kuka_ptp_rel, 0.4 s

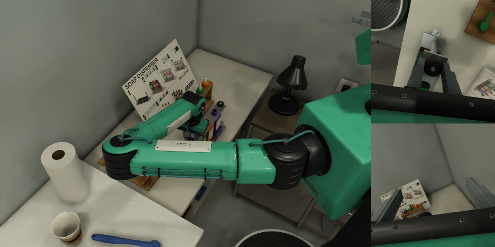R joints 58 110 -55 134 -25 0 -42, 499 -386 531, 89 46 -7, 43 -87 -22, 110. L joints 82 65 -101 120 -103 75 -167, 468 311 158, 0 -1 -100, 70 71 0, 29. Torso joints 794. Base. Camera -261 656 1136, 62 -27 -74, -39 -92 1

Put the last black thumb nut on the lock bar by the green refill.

R: PTP_REL {A1 -0.09, A2 0.03, A3 0.10, A4 0.06, A5 0.01, A6 -0.05, A7 0.01}
L: PTP_REL {A1 -2.99, A2 0.09, A3 3.56, A4 0.00, A5 -1.02, A6 1.73, A7 42.89}
L: GRIP(43.9)
